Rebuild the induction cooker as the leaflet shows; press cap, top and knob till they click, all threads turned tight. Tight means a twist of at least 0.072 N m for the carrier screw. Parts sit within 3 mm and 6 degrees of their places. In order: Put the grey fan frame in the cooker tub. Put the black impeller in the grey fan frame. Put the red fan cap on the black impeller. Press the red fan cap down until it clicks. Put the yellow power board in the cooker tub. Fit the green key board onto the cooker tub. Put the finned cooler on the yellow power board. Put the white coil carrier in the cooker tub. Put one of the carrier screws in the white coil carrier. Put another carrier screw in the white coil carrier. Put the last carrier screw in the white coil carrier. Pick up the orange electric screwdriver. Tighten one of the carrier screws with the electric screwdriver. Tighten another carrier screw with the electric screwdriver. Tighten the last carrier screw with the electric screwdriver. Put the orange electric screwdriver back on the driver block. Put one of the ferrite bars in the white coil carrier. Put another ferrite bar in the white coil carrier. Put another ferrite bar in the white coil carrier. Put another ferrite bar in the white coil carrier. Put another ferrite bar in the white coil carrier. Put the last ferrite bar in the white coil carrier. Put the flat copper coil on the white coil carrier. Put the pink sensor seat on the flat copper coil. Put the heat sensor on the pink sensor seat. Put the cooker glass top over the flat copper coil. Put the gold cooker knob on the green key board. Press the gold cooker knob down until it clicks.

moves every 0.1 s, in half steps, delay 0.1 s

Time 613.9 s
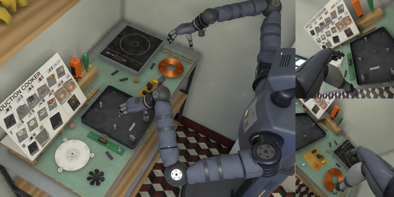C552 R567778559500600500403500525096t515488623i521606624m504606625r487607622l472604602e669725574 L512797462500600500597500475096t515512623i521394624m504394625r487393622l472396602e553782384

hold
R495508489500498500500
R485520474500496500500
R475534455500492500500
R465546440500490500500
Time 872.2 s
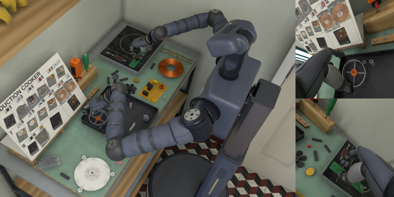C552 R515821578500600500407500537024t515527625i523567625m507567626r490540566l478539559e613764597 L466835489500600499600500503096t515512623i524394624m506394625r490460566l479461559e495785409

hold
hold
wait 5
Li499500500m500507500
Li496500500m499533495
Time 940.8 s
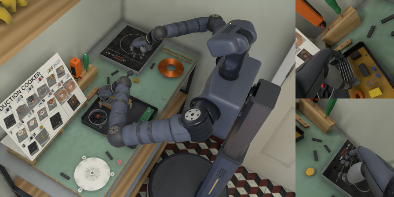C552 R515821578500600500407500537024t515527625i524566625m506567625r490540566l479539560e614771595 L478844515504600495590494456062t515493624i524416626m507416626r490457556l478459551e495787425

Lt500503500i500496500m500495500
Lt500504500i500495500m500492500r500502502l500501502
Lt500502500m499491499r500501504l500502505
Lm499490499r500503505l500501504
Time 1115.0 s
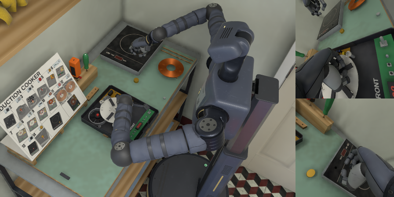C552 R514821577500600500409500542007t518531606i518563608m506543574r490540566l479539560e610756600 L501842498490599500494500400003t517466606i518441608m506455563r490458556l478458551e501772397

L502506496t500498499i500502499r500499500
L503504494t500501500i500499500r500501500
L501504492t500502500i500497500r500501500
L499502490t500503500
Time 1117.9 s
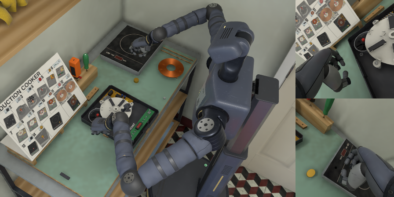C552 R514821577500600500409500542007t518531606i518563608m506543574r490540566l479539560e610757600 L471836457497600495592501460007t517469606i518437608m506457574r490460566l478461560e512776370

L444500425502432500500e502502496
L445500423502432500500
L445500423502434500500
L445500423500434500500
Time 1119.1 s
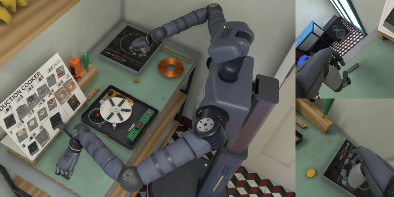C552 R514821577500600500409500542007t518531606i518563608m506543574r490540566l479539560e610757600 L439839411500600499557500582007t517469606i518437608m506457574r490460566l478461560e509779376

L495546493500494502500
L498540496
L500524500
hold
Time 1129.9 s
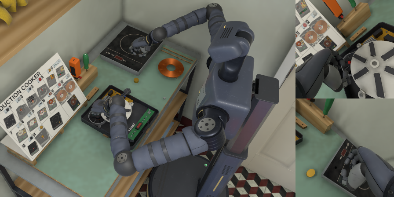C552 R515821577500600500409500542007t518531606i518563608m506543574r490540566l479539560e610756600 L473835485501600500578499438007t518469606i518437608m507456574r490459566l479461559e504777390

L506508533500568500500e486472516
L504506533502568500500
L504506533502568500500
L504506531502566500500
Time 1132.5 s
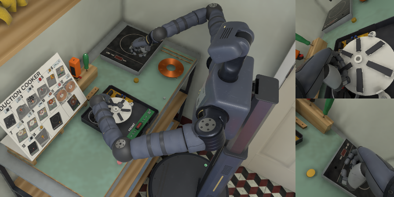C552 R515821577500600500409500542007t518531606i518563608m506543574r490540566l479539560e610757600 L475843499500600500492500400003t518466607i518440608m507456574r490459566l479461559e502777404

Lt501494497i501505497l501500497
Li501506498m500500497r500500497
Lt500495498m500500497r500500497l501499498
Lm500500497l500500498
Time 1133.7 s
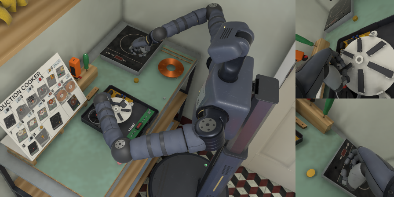C552 R515821577500600500409500542007t518531606i518563608m506543574r490540566l479539560e610757600 L475841499491600500494500400000t518464605i518441608m507456564r490459557l478459551e501775402

hold
hold
L500502502500502500500
L500506504500504500500
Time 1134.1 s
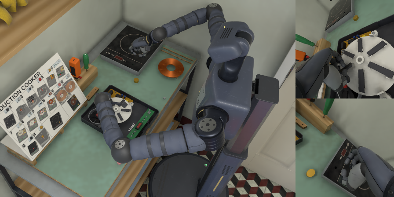C552 R514821577500600500409500542007t518531606i518563608m506543574r490540566l479539560e610757600 L475840499490599500495500400001t518464605i518441608m507455563r490458556l478458551e501774402

L500510504
L500510502
hold
L500504500
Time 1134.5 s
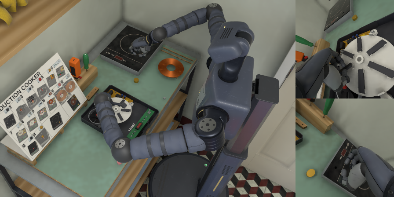C552 R515821577500600500409500542007t518531606i518563608m506543574r490540566l479539560e610757600 L475842499490600500493500400001t517464605i518441608m507455563r490458556l478458551e501775403

L504504500
L508502501
L506504501e498494500
L502506500t501497499i501505497r500499500
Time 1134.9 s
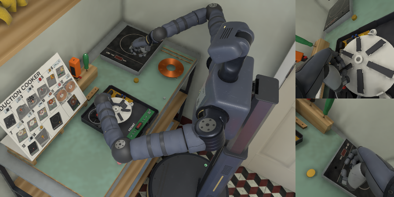C552 R514821577500600500409500542007t518531606i518563608m506543574r490540566l479539560e610757600 L475842499490599500493500400001t517465605i518442608m507455563r490458556l478458551e501776402

Lt500499500i500502499
L500504496t500501500i500499500r500501500
L501502492t500502500i500497500r500501500
L501502492t500503500i500496500
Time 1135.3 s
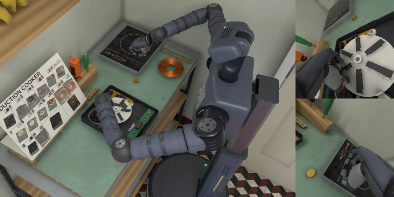C552 R515821577500600500409500542007t518531606i518563608m506543574r490540566l479539560e610757600 L475843499490599501493500400002t517466605i518441608m507455563r490458556l478458551e501775402

L499502492
Lt500501500
L498500500t500499500
L499500506
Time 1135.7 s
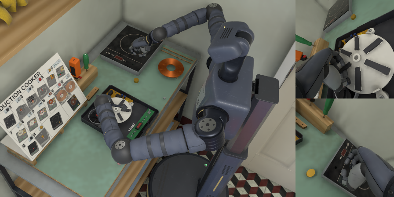C552 R515821577500600500409500542007t518531606i518563608m506543574r490540566l479539560e610757600 L475843497490599500493500400007t517468605i518438608m507455563r490458556l478458551e501775401

L501500508
L501498506i499500500
L500498504
Lm500500502r500500501l500501501
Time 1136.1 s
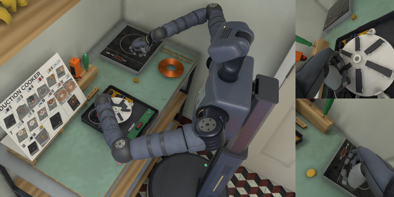C552 R515821577500600500409500542007t518531606i518563608m506543574r490540566l479539560e610757600 L475843499490600500493500400006t517468605i518438608m507455563r490458556l478458551e501775402

L500500500t500501500m500501505r500502503l500500503
Ll500500503
L500498500t500501501m500501505r500502503l500501503
L500482498m500500505r500499504l500500503
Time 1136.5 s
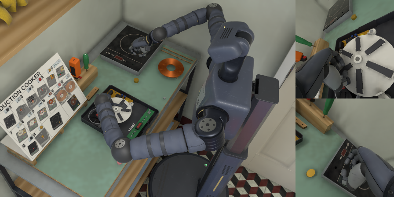C552 R515821577500600500409500542007t518531606i518563608m506543574r490540566l479539560e610757600 L475843499490599500493500400006t517468605i518438608m507456567r490460559l478459553e501775402

L500468496500494500500m500500505r500499504l501502503
L497466488502478498500r500499503l501501504
L497476477502464496500m499500502r500500502l501501503
L494484469502450496500r500500502
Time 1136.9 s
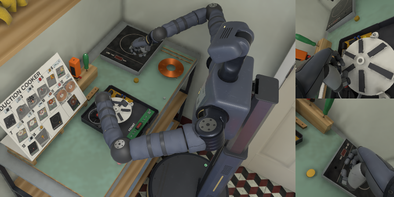C552 R515821577500600500409500542007t518531606i518563608m506543574r490540566l479539560e610757600 L475838498490600500500500400006t517468606i518437608m507457573r490460563l478460557e500772400

L492492463500442496500m500500501r500500502l500500501
L492494461503438494500
L494494463503438494500
L494494463503438494500
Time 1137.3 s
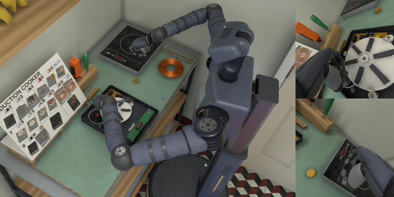C552 R515821577500600500409500542007t518531606i518563608m506543574r490540566l479539560e610757600 L474836490494600499539501408006t517469606i518437608m506457574r490460566l479461559e502772392

L492496463503438494500
L492496463502440496500e508512487
L494496465502442496500
L495496473500454496500
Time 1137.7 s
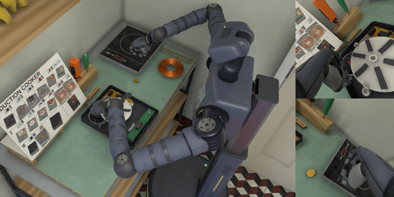C552 R515821577500600500409500542007t518531606i518563608m506543574r490540566l479539560e610757600 L472835482498600499575501434006t517469606i518437608m506457574r490460566l478461559e504776387

L498498482500470496500
L499498492500484498500
hold
hold
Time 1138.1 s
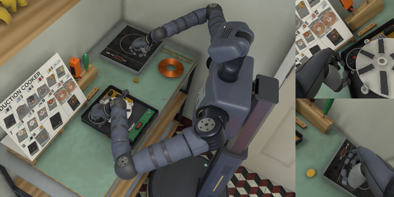C552 R515821577500600500409500542007t518531606i518563608m506543574r490540566l479539560e610757600 L472834478500600500589500455006t517469606i518437608m506457574r490460566l478461559e505778386

hold
Rt500499502i499501502m500500501 L500500500
Rt500493509i499510511m499501510
Rt501480517i499524517m498514535
Rt500466515i505536513m497543547
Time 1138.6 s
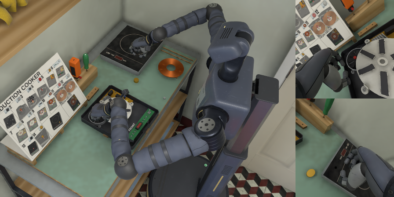C552 R515821577500600500409500542015t518526612i517570616m506543581r490540566l479539560e610757600 L472834478500600500589500455006t517469606i518437608m506457574r490460566l478461559e505778387

Rt498468508i506530504m499557537
Rt498479500i506513499m501542514
Rt497490498i503505499m503524501
Rm502510499
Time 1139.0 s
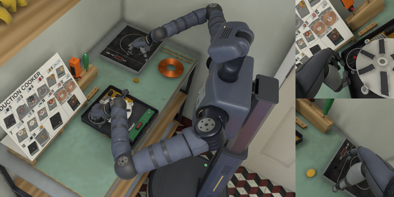C552 R515821577500600500409500542096t517490624i523603625m505599626r490540566l479539560e610757600 L472834478500600500589500455006t517469606i518437608m506457574r490460566l478461559e505778387

hold
Rt500499500
R512504503t500509501i500488501m500491500 L499496488
R531510510500502502500t500512501i500484501m500488500 L500490466500496500500
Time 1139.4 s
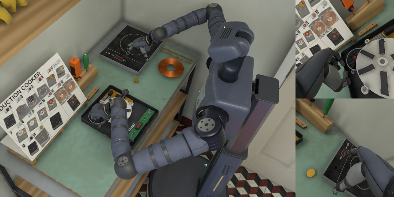C552 R515821577500600500409500542096t515488623i524605624m506606625r490540566l479539560e610757600 L472834478500600500589500455006t517469606i518437608m506457574r490460566l478461559e505778387

R550516516502502502500t500514501i500487500m500488500 L501482436500492500500
R564518520502502502500i500488500m500488500 L502474412500488500500e521474424
R568520522502504504500i500494500m500488500 L500472397500488500500
R568522522i500494500m500490500 L498470393500488500500
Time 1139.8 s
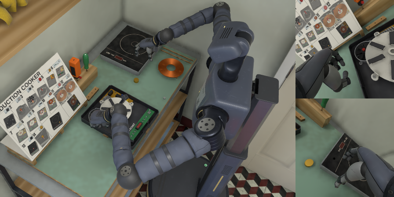C552 R526825581498600501410498544068t515504627i524586625m506589625r490540566l479539560e619753599 L472830463500600500592500461006t517469606i518437608m506457574r490460566l478461559e508775376

R568524522502502502500t500502498i500496500m500495500 L500472393500488500500
R568522524502504502500t500509499i500497500m500497500 L500470395498486500500
R570522522502504502500t500504500i500497500m500497500 L500470395498486500500
R570524524502504502500t500502500i500499500m500499500 L498470395500488500500e557454426
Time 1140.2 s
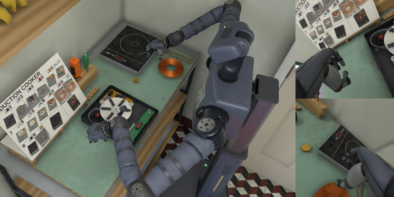C552 R540830586496600503411495546056t515509624i524581625m506581625r490540566l479539560e631747597 L472823440500600500595500470006t517469606i518437608m506457574r490460566l478461559e517768357

R562526521500502504500t500502500i500499500m500499500 L500474397500488498500
R552532518500502502500t500508500i500498500m500498500r500500499l500500499 L499476401500488498500
R539536515t500502500i500500501m500500499r499500500l501500500 L499492423500490500500
R523536509502502500500t500501500i500501500m500501500l500500501 L499514456498494500500
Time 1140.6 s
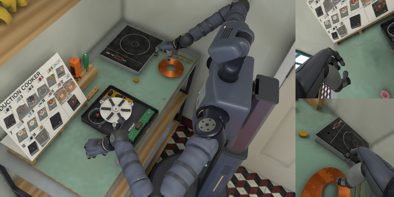C552 R552836591494600503412493547050t515514624i524579625m506579625r490540565l479539559e639741594 L472818419500600500598500479006t517469606i518437608m506457574r490460566l478461559e530760343

R511536505m500502500r500500501l500500501 L500524482
R504534502
R502526502 L498504500
R500512500
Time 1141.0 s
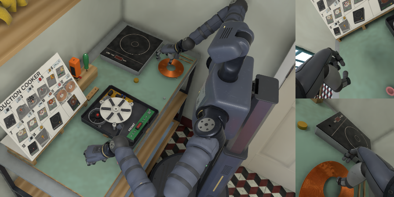C552 R555843592494600504413493548052t515513624i524580625m506581625r490540566l479539560e638743594 L472821415500600499598500480006t517469606i518437608m506457574r490460566l478461559e534759340

hold
hold
hold
hold
R500510500
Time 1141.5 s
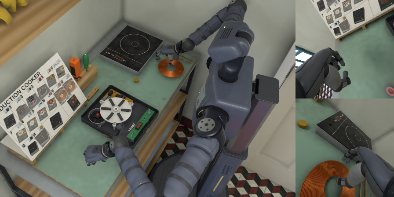C552 R555844592494600504413493548052t515513624i524580625m506581625r490540566l479539560e637744595 L472821415500600499598500480006t517469606i518437608m506457574r490460566l478461559e534759340

R500520500498498502500
R500524502
R500522502
R500514500
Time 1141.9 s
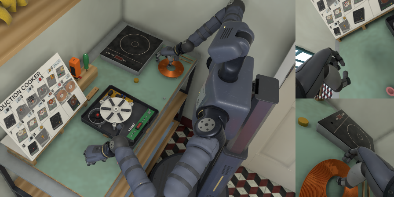C552 R555848592493600503412493547052t515513624i524580625m506581625r490540566l479539560e635745595 L472821415500600499598500480006t517469606i518437608m506457574r490460566l478461559e534759340

hold
hold
Rt500505500i500495500m500495500
hold
Rt500505500i500495500m500495500
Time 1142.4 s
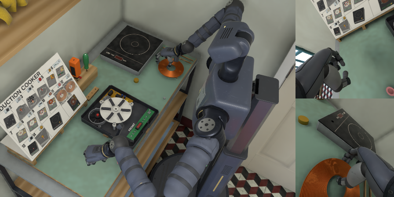C552 R555849592493600503412493547048t515515624i524578625m506578625r490540566l479539560e634746596 L472821415500600499598500480006t517469606i518437608m506457574r490460566l478461559e534759340

Rt501500500i500499500m501500500
Rt501511499i500495500m500496499r500500498l500500499
Rt502522496i499490498m500490497r500500497l500500497
Rt502529493i499486497m499486496r500500497l501500497
Rr500500497l501501497
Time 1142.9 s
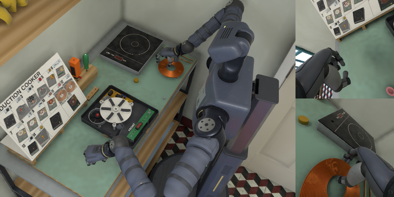C552 R555849592493600503412493547043t515518624i524575625m506576625r490540564l479539558e634746596 L472821415500600499598500480006t517469606i518437608m506457574r490460566l478461559e534759340

Rt502529492i498485497m499485496r500500497l501501497
Rm500486496r500500497
Rr500500497l500500498
hold
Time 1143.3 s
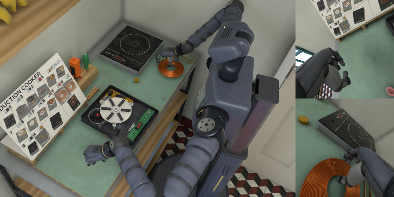C552 R555849592493600503412493547042t515518624i524575625m506575625r490540560l479540554e634746596 L472821415500600499598500480006t517469606i518437608m506457574r490460566l478461559e534759340

Rr500501497l500500498
hold
hold
R498500502r499501499l500501499
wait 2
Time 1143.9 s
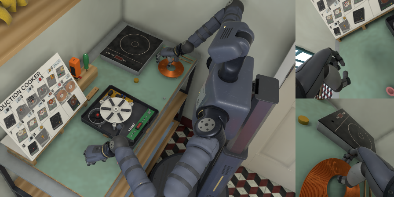C552 R555849592493600503412493547042t515518624i524575625m506575625r490541557l479540552e634746596 L472821415500600499598500480006t517469606i518437608m506457574r490460566l478461559e534759340

Rr500501499l500501499
hold
R500496500
R500476500
R498452498e534484488
R493432491500498500500e536476484
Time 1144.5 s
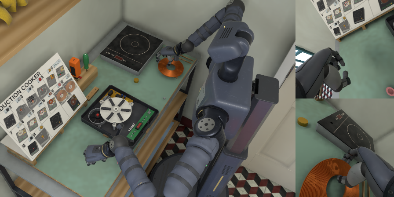C552 R554846592493600503412493547042t515518624i524575625m506575625r490542556l478542551e635745595 L472821415500600499598500480006t517469606i518437608m506457574r490460566l478461559e534759340

R484422478500494500500e526472487
R469436456500488498500e504490496
R449458436500482498500
R437482422498476498500
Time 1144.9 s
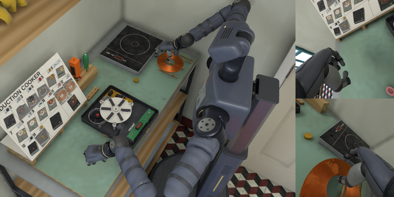C552 R550832585493600503410492542042t515518624i524575625m506575625r490542556l478542551e640741593 L472821415500600499598500480006t517469606i518437608m506457574r490460566l478461559e534759340

R433494418498476498500
R433498416498476498500
R433496416500476498500
R433496416500476498500
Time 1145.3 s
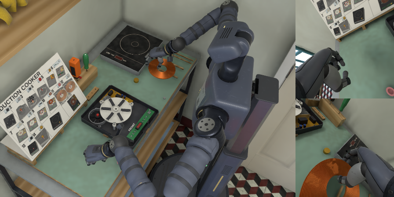C552 R535831568494600501403494525042t515518624i524575625m506575625r490542556l478542551e628749598 L472821415500600499598500480006t517469606i518437608m506457574r490460566l478461559e534759340

R433496416500476498500
R433498416498476498500
R435498416498476500500
R435496416500476500500e403534489
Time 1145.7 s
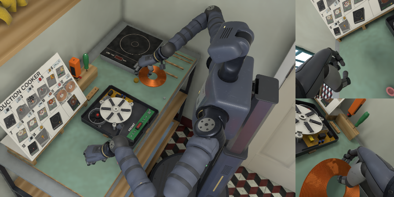C552 R521831550495600500400495508042t515518624i524575625m506575625r490542556l478542551e610760599 L472821415500600499598500480006t517469606i518437608m506457574r490460566l478461559e534759340

R435496416500476498500e399530482
R433496416500476498500e400526476
R433498416498476500500e403524469
R433496416500476500500e405518465
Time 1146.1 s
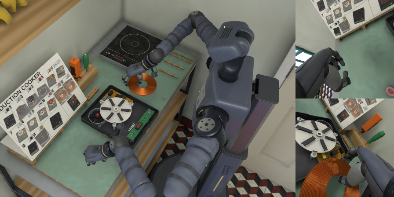C552 R507830532496600499401496490042t515518624i524575625m506575625r490542556l478542551e589767595 L472821415500600499598500480006t517469606i518437608m506457574r490460566l478461559e534759340

R435496416500476498500e406518457
R435496416500476498500e409510453
R435496418498476500500e413506448
R433496418498476500500e418502444
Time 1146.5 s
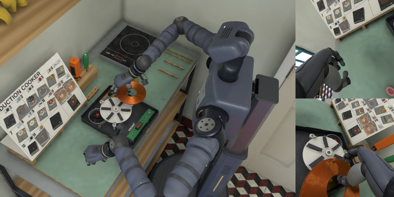C552 R493830514497600499404497472042t515518624i524575625m506575625r490542556l478542551e569771586 L472821415500600499598500480006t517469606i518437608m506457574r490460566l478461559e534759340

R435498418500478500500e421500438
R439500422500478500500
R448506431500480498500
R467516456500488500500
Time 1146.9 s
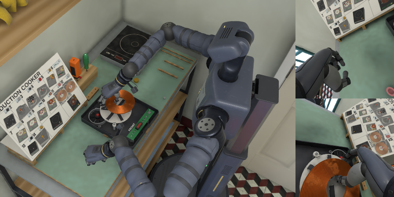C552 R481830498498600498409497458042t515518624i524575625m506575625r490542556l478542551e552771574 L472821415500600499598500480006t517469606i518437608m506457574r490460566l478461559e534759340

R486526480
R498520498500498500500
R500506502
hold
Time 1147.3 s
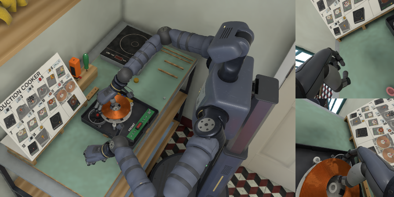C552 R476835492498600498412498452042t515518624i524575625m506575625r490542556l478542551e547773567 L472821415500600499598500480006t517469606i518437608m506457574r490460566l478461559e534759340

hold
hold
hold
R502498500
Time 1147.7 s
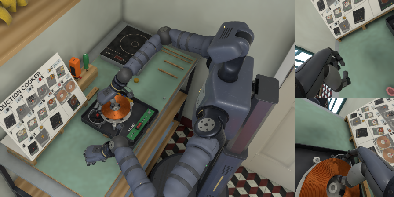C552 R476835492498600498412497452042t515518624i524575625m506575625r490542556l478542551e548773568 L472821415500600499598500480006t517469606i518437608m506457574r490460566l478461559e534759340

R504498500
hold
hold
hold
R500500498
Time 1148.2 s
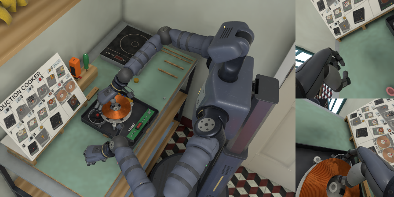C552 R477835492498600498412497452042t515518624i524575625m506575625r490542556l478542551e548773568 L472821415500600499598500480006t517469606i518437608m506457574r490460566l478461559e534759340

R500504498
R502508496500500498500
R502510498
R502510500
